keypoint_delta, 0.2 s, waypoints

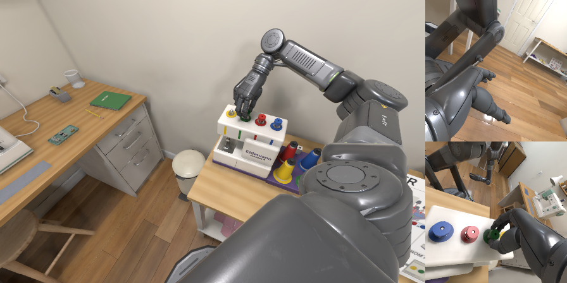R 128 395 479, 0 100 0, -72 0 -70, 22, tips 15 28 125, 24 64 126, 6 65 126, -10 40 66, -21 39 60. L -219 880 -344, 12 47 -88, -99 3 -12, 96, tips 15 12 123, 21 -106 124, 4 -106 125, -13 -107 122, -28 -104 102. Base. Head -37 49. Camera 1419, 1 76 65, 100 -1 0

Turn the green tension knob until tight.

R501500500487501484510500515t504536484i497481492m499483491r500500497l501500497 L500500500 B500500500
